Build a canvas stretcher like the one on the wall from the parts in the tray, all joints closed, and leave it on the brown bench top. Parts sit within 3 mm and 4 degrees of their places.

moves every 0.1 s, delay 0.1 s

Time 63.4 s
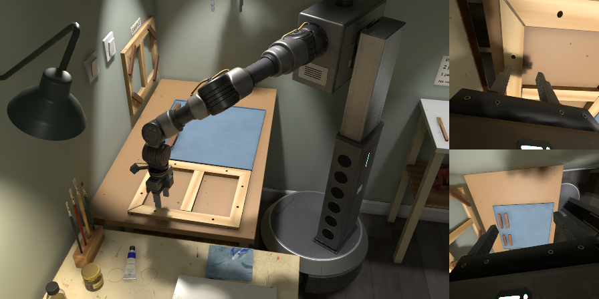C537 R503672732500600500600500498110e571601728 L446771534501600500527500596050e496664542

L502501492500494501500
L501500498500498500500
hold
hold
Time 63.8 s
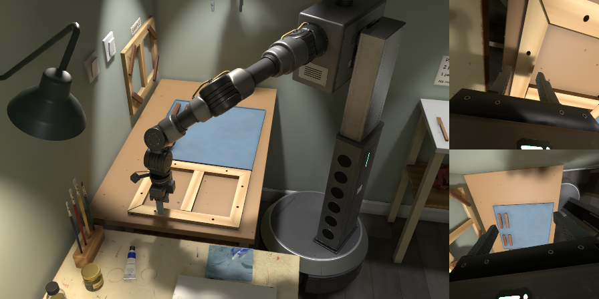C537 R503672732500600500600500498110e571601728 L447772531500600500518500598050e497664542

hold
hold
L500501500
L501504500
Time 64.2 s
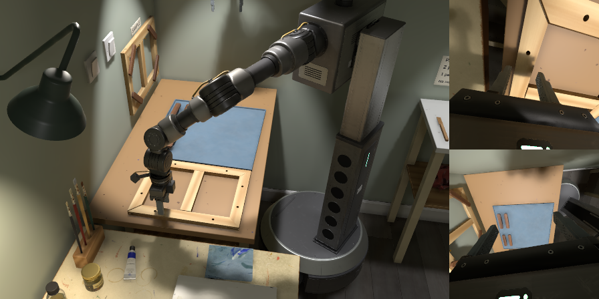C537 R503672732500600500600500498110e571601728 L447772531500600500518500598050e496664542

L501510500
L501516500
L500518500
L500517500
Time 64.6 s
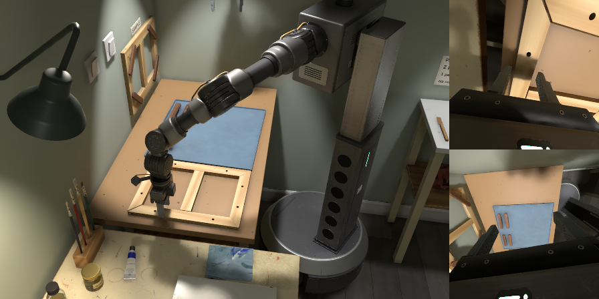C537 R503672732500600500600500498110e571601728 L448777531500600500518500598050e494667544

L500512501
L501506500
L501502500
hold
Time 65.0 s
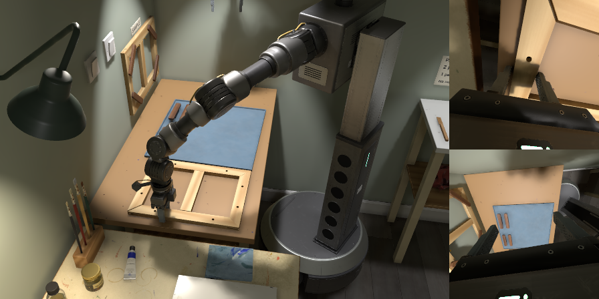C537 R503672732500600500600500498110e571601728 L447782531500600500518500598050e493669546

hold
L500499500500500500460
L500500500500500500460
L500500500500500500460
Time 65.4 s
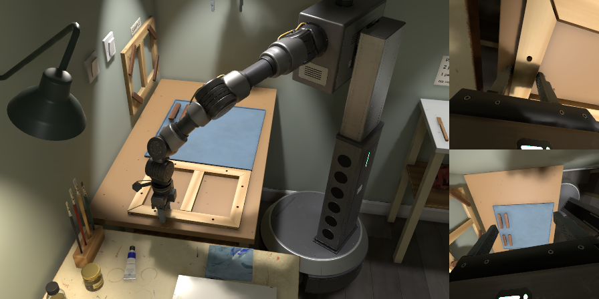C537 R503672732500600500600500498110e571601728 L448782531500600500518500598050e493669546

L500499500500500500460
L500499500500500500490
L500499500500500500490
L500499501499500500490
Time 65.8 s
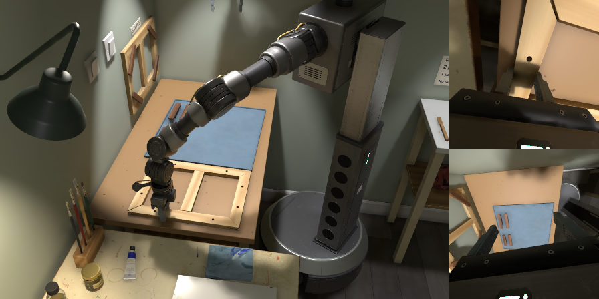C537 R503672732500600500600500498110e571601728 L447782531500600500518500598039e493669546

hold
L501500500500500500500
hold
L501499500
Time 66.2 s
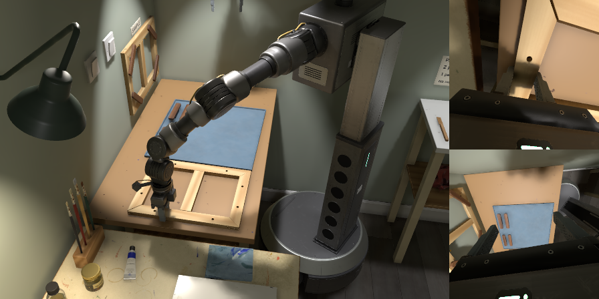C537 R503672732500600500600500498110e571601728 L447782531500600500519500598039e493669546

hold
hold
hold
hold
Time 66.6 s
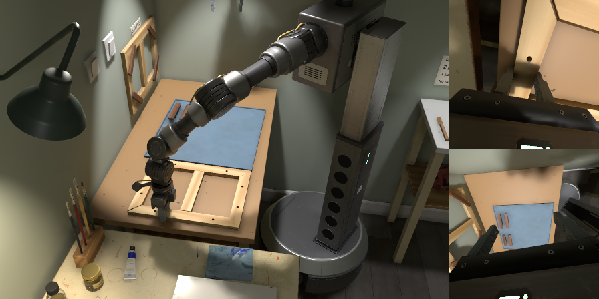C537 R503672732500600500600500498110e571601728 L447782531500600500519500598039e493669546

L500499501
L500500502
L499500502500501500500
L499500503
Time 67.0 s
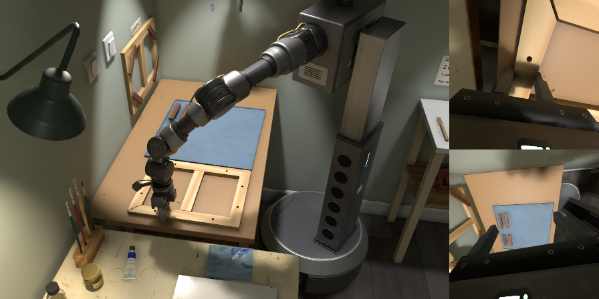C537 R503672732500600500600500498110e571601728 L447782531500600500519500598039e493669546

hold
hold
hold
L500500501500500500510
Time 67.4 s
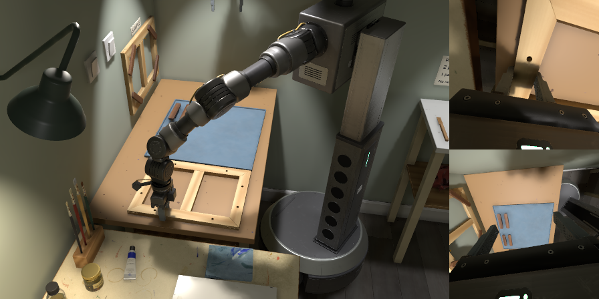C537 R503672732500600500600500498110e571601728 L447782532500600500519500598039e493669546

L500500501500500500507
hold
hold
hold
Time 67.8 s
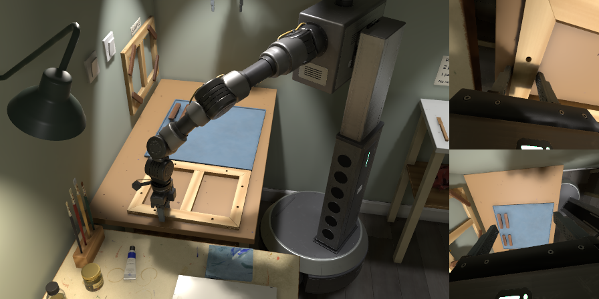C537 R503672732500600500600500498110e571601728 L447782532500600500520500598046e493670546

L500497499
L500492500
L500481501
L500472504500499500490
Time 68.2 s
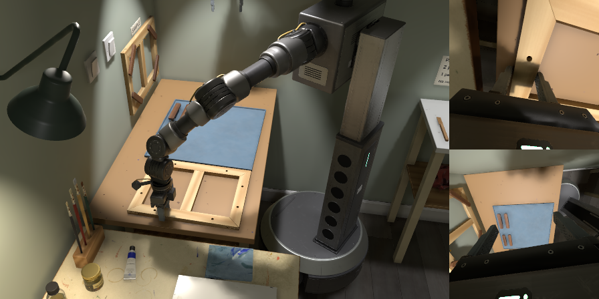C537 R503672732500600500600500498110e571601728 L447779532500600500520500598046e494667545

L501468512500495500500
L501469524500490500500
L500477539500484500500
L499487552500478499500
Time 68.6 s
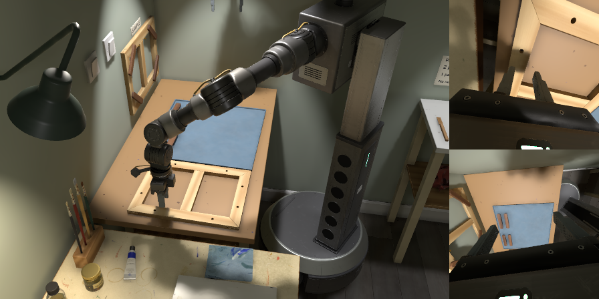C537 R503672732500600500600500498110e571601728 L447767539499600500509500600036e499662540

L499495561500475499500
L499499564500474500500
L500500565500473500500
L500500564500472500500
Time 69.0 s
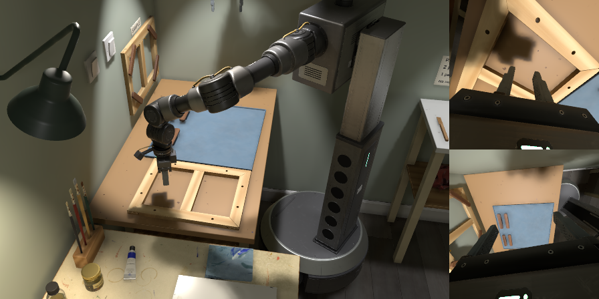C537 R503672732500600500600500498110e571601728 L446764565500600499472501596036e493663546

L500500563500472500500e477503528
L500500563501473500500
L499500564501473500500
L500503563500473499500
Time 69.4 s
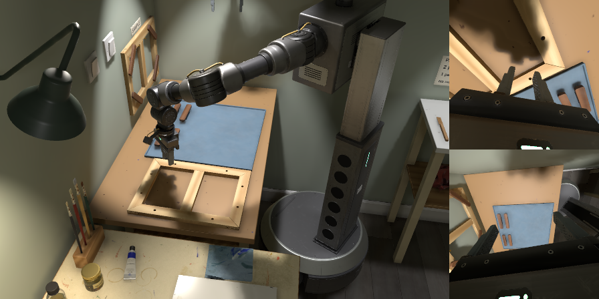C537 R503672732500600500600500498110e571602727 L446764593500600500436500577036e483665559

L500504564500473500500
L500506564500473500500
L500507561500474500500
L500506557500476500500
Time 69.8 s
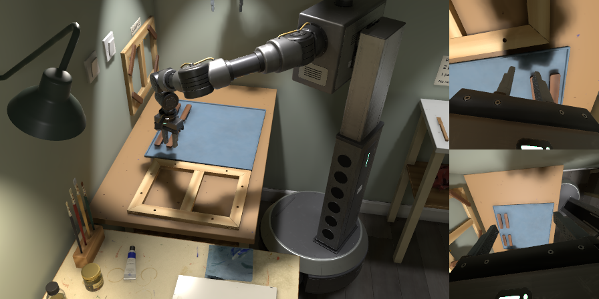C537 R503672732500600500600500498110e571602727 L446767620500600500411500546036e474670579

L500505545500480500500e491507538
L500504533501486500500e494504528
L500502517501492501500
L500501506
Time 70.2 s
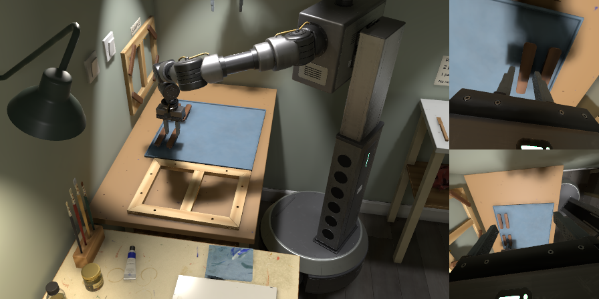C537 R503672733500600500600500498110e571602727 L446769638500600500402500521036e471672591

L500500501
hold
hold
hold
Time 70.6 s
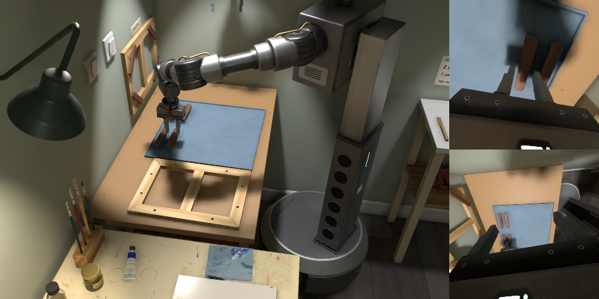C537 R503672732500600500600500498110e571602727 L445769639500600500402500520036e471673591

L501501500
L500503500
L500508501
L500512501499500500500
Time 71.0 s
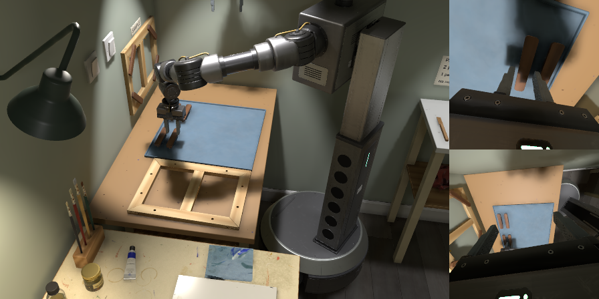C537 R503672732500600500600500498110e571602727 L445770639500600500402500520036e471674592

L500515500
L500514500
L500510500
L501505500500500500464
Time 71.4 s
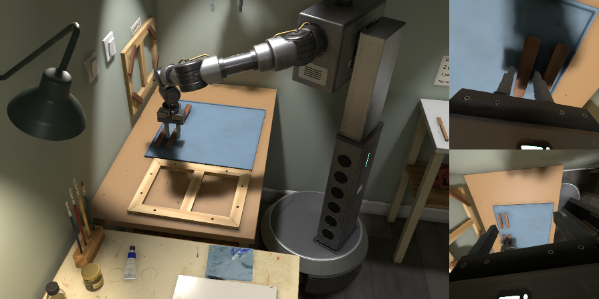C537 R503672732500600500600500498110e571602727 L445776639500600499402500520036e472677594

hold
L500500500
hold
hold
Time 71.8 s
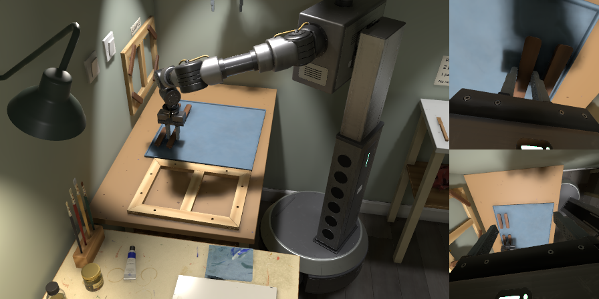C537 R503672732500600500600500498110e571602727 L445777639500600499402500520025e472677594

hold
hold
L500497500
L500493500
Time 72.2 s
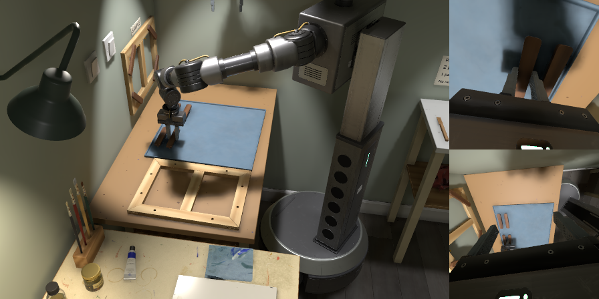C537 R503672732500600500600500498110e571602727 L445777639500600499402500520025e472677594

L500485499
L500478497500502500500
L499477488500506500500
L498481476500511499500
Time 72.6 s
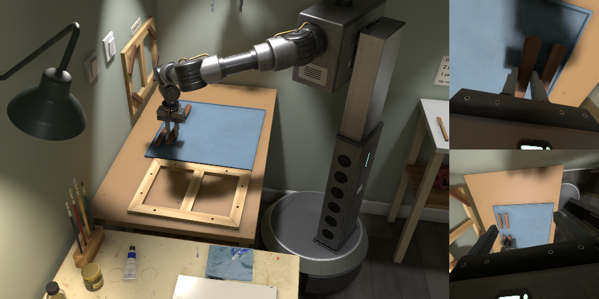C537 R503672732500600500600500498110e571602727 L445770638500600500403500522025e472672590

L496490460500517499500
L494499447500523500500
L494505440500526500500
L494508439500527500500e514493463
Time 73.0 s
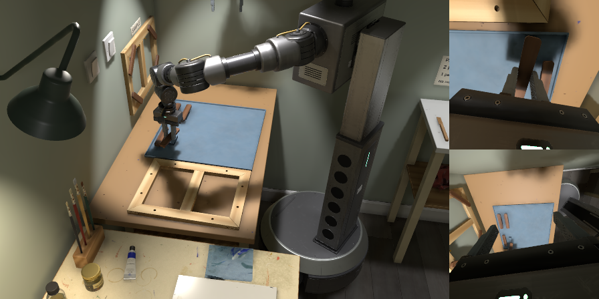C537 R503672732500600500600500498110e571602727 L443767619500600500413500549025e476669574

L494510441500527500500e514493468
L494511447500525500500
L495510458500519500500
L497507473500512500500
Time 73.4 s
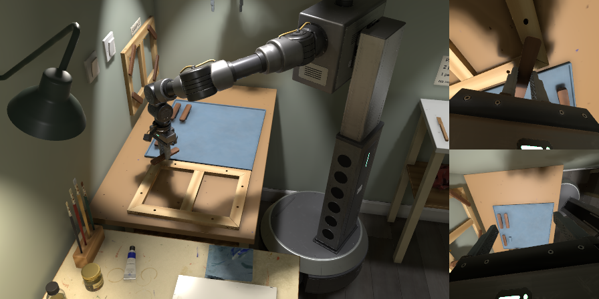C537 R503672732500600500600500498110e571601728 L441771595500600500437500578025e481668563

L498504486500506501500
L499502495
L500500500500501500500
hold
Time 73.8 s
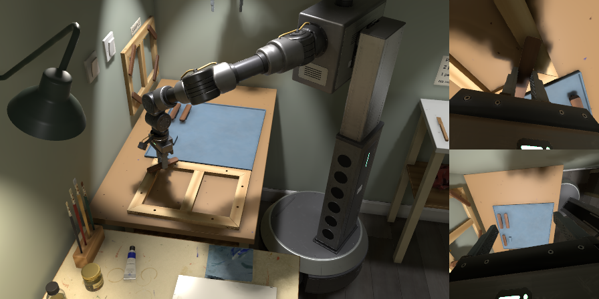C537 R503672732500600500600500498110e571601728 L440773589500600500443500582025e482668562

hold
hold
hold
L501500501
